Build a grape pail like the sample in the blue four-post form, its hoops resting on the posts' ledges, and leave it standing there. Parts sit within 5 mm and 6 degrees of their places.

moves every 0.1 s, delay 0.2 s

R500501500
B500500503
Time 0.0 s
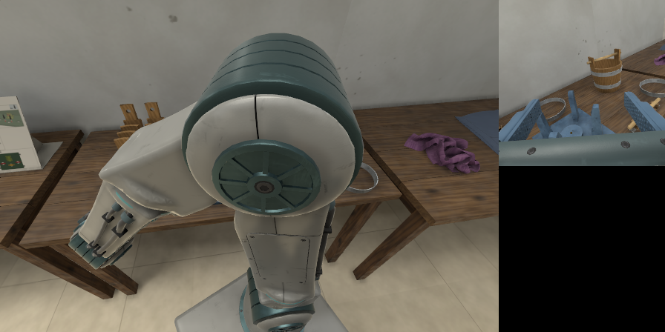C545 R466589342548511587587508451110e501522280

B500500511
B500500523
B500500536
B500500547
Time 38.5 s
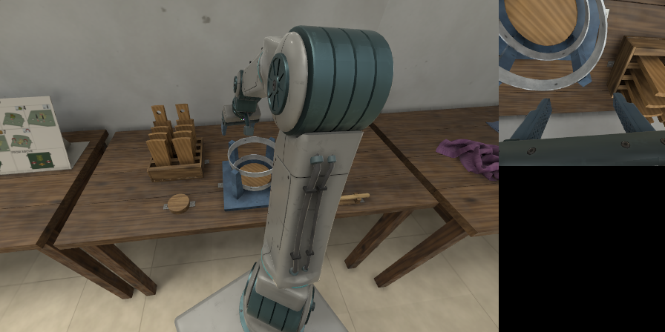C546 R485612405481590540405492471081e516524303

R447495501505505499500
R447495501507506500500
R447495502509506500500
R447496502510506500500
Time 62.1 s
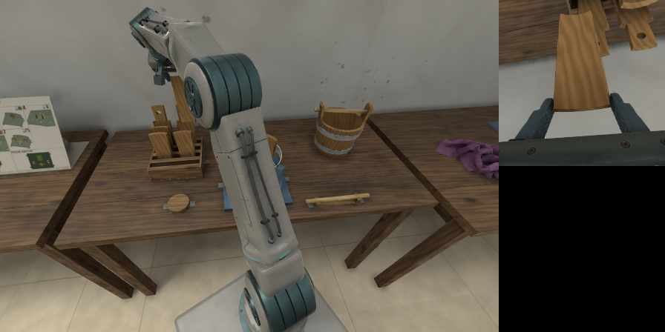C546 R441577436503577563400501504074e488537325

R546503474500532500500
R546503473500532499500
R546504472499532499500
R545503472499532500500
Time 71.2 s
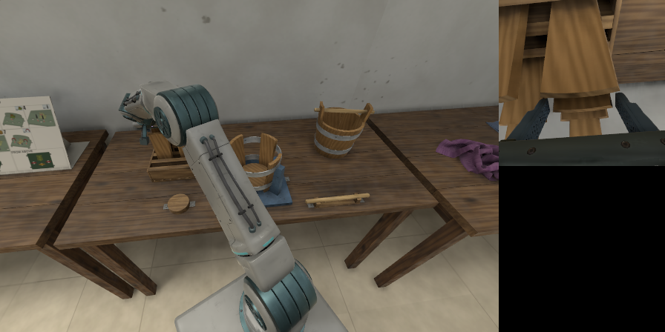C546 R407629433493577563401501489087e469554336

hold
R500501500500500500484
hold
hold
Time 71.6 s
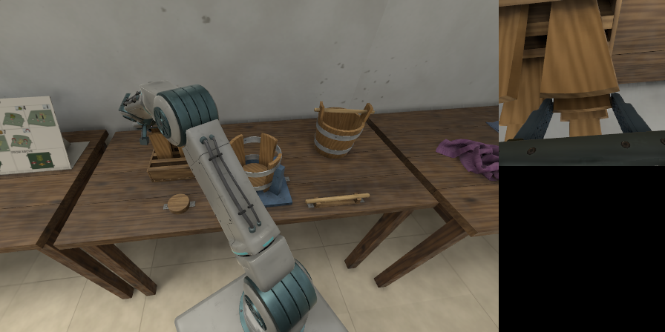C546 R407629433494577563401501489076e469554336

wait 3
R505489501
R510477502
R514465503
R516460504
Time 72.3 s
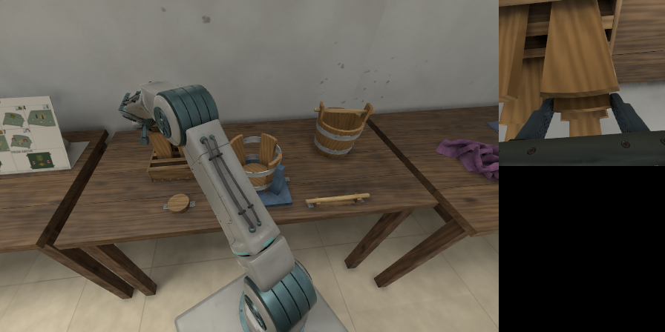C546 R408627433494577563401501489074e470553336

R516456504
R516454504
R513451504500499500500
R511448504500498500500
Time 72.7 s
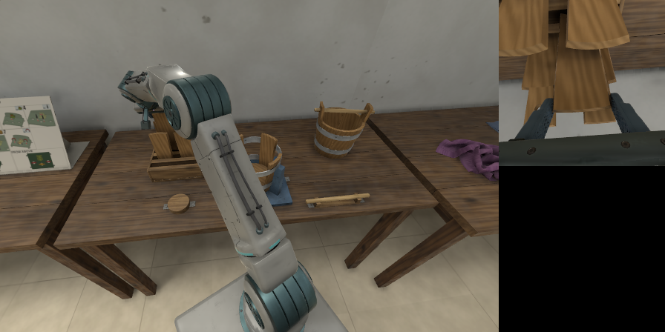C546 R414611435494578563401501489074e476547334

R510446503500497500500
R510449501500495500500e514495500
R514460496500487500500
R518473489500478500500
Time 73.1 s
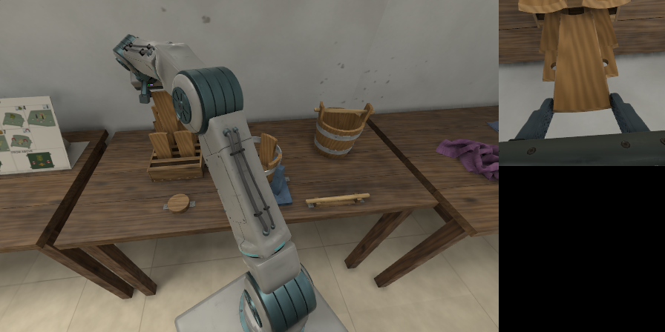C546 R419589436492578562401501486074e481544332

R521486482500471501500
R521496478500468501500
R521502477500467500500
R521503476500467500500
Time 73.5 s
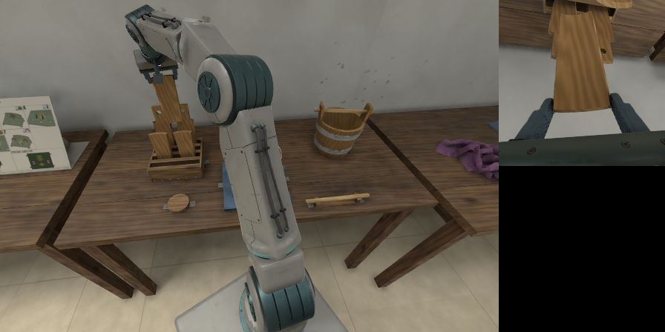C545 R426576432475578558409500459074e495537329

R521504476499467500500
R522503476499467500500
R523503475500466500500e539507509
R525503473500466500500
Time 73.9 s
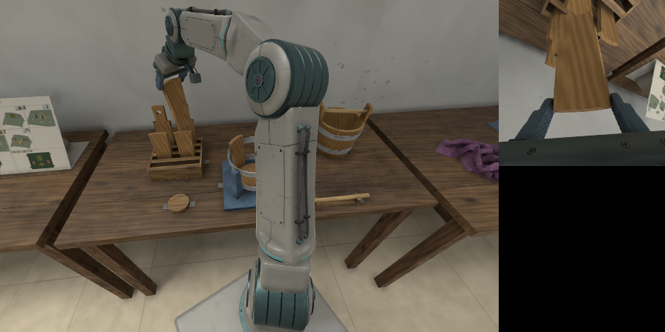C545 R435577422451578540437501422074e512533325

R528503472499466500500
R529504471499466500500
R531504470499467500500
R534505469499467500500
